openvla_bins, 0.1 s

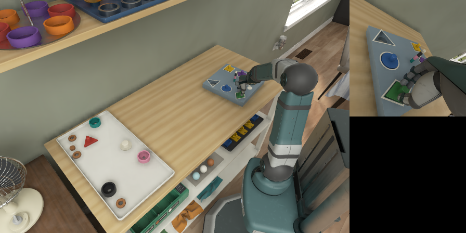R 366 -137 1284, 1 68 73, 0 -73 68, 18, tips 14 31 124, 24 62 126, 6 65 125. Base. Camera 898, -2 -69 -72

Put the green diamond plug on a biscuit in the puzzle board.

128 125 124 128 128 128 57 128 128 128 128 129 128 128 128 128 128 128 128
